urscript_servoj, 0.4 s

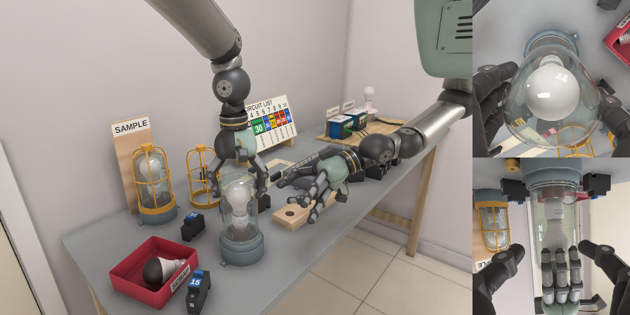R joints 0 29 -74 113 23 -18 -81, 345 117 149, 61 71 -34, -76 65 -1, 57, tips 0 -38 145, 23 100 131, 0 36 146, -23 99 132. L joints 94 44 -119 119 -65 -10 28, 419 214 177, 0 0 -100, 70 71 0, 81, tips 0 51 145, 23 -42 147, 0 -48 146, -23 -44 146. Torso joints 909. Base. Camera 35 656 494, 61 -70 -38, -77 -63 -6
servoj([-0.0029, 0.5117, -1.2875, 1.9765, 0.3986, -0.3202, -1.4181]) # right
rq_move(141) # right
set_thumb([0.000, -0.038, 0.145]) # right
set_index([0.023, 0.100, 0.131]) # right
set_middle([0.000, 0.036, 0.146]) # right
set_ring([-0.023, 0.099, 0.132]) # right
servoj([1.6430, 0.7622, -2.0777, 2.0768, -1.1423, -0.1742, 0.4824]) # left
rq_move(90) # left
set_thumb([0.000, 0.051, 0.145]) # left
set_index([0.023, -0.042, 0.147]) # left
set_middle([0.000, -0.048, 0.146]) # left
set_ring([-0.023, -0.044, 0.146]) # left
set_torso([0.909])
set_base([0.000, 0.000, 0.0000])

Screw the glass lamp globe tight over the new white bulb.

servoj([-0.0034, 0.5138, -1.2874, 1.9790, 0.3988, -0.3198, -1.4177]) # right
rq_move(140) # right
set_thumb([0.000, -0.039, 0.145]) # right
set_index([0.023, 0.103, 0.128]) # right
set_middle([0.000, 0.037, 0.146]) # right
set_ring([-0.023, 0.103, 0.128]) # right
servoj([1.7097, 0.7262, -2.1670, 2.0817, -1.0750, -0.1510, -0.3750]) # left
rq_move(121) # left
set_thumb([0.000, 0.029, 0.143]) # left
set_index([0.023, -0.034, 0.147]) # left
set_middle([0.000, -0.034, 0.145]) # left
set_ring([-0.023, -0.032, 0.146]) # left
set_base([0.000, 0.000, -0.0004])
